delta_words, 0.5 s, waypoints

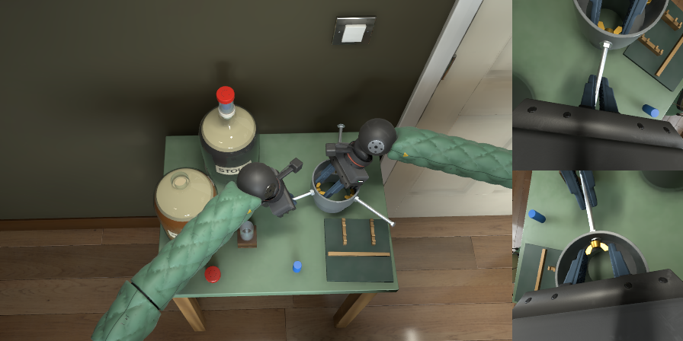R 177 1209 552, -51 82 -24, -37 4 93, 36. L 87 1213 516, 42 89 17, 37 0 -93, 8. Base. Camera 1297, 0 90 44, 100 0 0

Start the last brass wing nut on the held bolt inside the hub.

R right 2 away 2 tipnear 22 tipright 9 close 10 L right 0 tipaway 0 close 8 B500500500
